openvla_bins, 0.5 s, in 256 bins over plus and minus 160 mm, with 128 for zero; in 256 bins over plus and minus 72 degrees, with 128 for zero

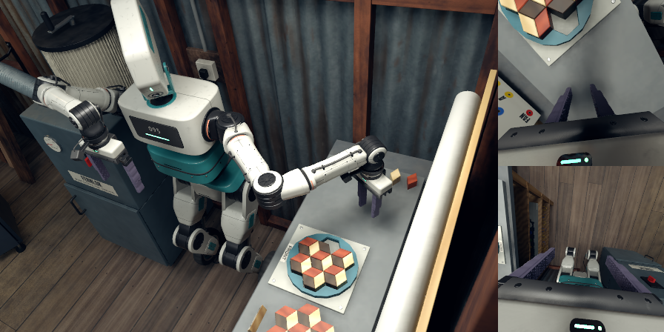R -380 46 1301, 17 68 71, -87 -24 43, 128. L 378 132 1370, 16 68 71, -51 -56 65, 46. Base. Camera 2073, -16 -68 -71

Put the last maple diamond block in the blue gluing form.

128 128 128 128 128 128 255 185 67 173 128 128 128 91 128 128 128
